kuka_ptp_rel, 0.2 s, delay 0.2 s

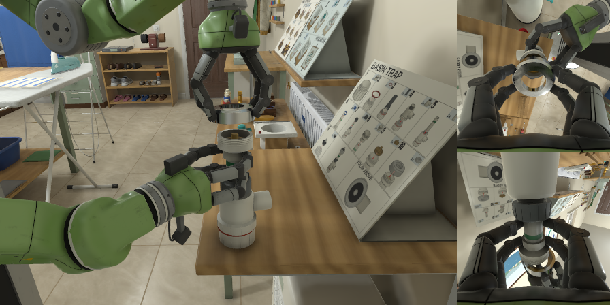R joints -25 -40 22 83 -46 35 -66, 390 32 157, 73 68 0, -68 73 0, 25, tips 18 -21 145, 18 20 145, -18 24 146, -18 -25 146. L joints -22 -34 77 76 117 158 141, 392 52 246, 1 -10 -100, -99 -10 0, 56, tips 19 36 146, 18 -36 146, -18 -35 146, -18 35 146. Torso joints 831. Base. Camera 348 -464 394, 6 91 -40, 100 -8 -3

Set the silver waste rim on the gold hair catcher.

R: GRIP(9.7)
L: GRIP(40.9)
L: SET_index({index_x 0.0, index_y 0.0, index_z -1.0})
L: SET_middle({middle_x 0.0, middle_y 1.0, middle_z -1.0})
L: SET_ring({ring_x 0.0, ring_y -1.0, ring_z -1.0})
